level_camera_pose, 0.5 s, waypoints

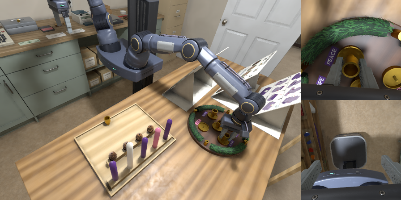R -417 307 817, 0 100 0, -72 0 70, 110. L 406 588 389, 0 100 -1, -93 0 37, 28. Base. Camera 643, 6 69 72, 100 -9 0
R396577454500600500428500570110 L602647347500600499407500537028 B500500500

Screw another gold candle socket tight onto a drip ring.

L602647348500600500483500599022
